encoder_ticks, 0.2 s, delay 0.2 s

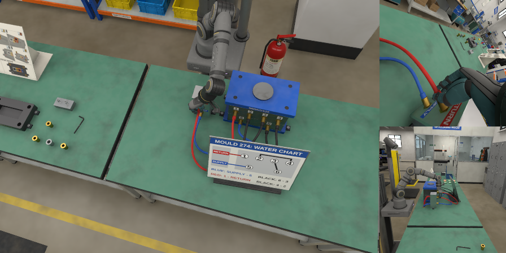R joints -44 28 -35 88 -13 71 87, 498 57 126, -14 12 -98, 29 -94 -16, 8, tips 16 28 105, 19 50 107, 5 48 106. Torso joints 529. Base. Camera 1055 246 1268, -38 -17 -91, -26 96 -7
1546,2364,1647,3051,1896,2854,3039,8,16,28,105,19,50,107,5,48,106,529,0,0,2048

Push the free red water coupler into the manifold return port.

1561,2386,1653,3023,1907,2862,3028,0,17,64,86,16,21,93,4,34,99,529,-1,0,2048
